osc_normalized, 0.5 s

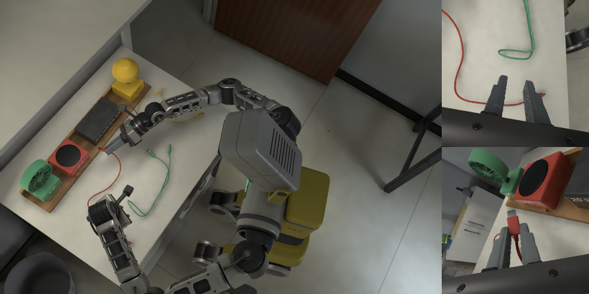R 594 -47 103, 58 74 -35, 42 -64 -65, 15. L 463 157 127, -9 -30 -95, -82 56 -10, 25. Base. Camera 214 473 1516, 0 -42 -91, -96 -27 12

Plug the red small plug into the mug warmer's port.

[0.000, 0.000, 0.000, 0.000, 0.000, 0.000, 1.00, -0.109, 0.166, -0.027, 0.204, -0.173, -0.505, 0.55, 0.000, 0.000, 0.000]
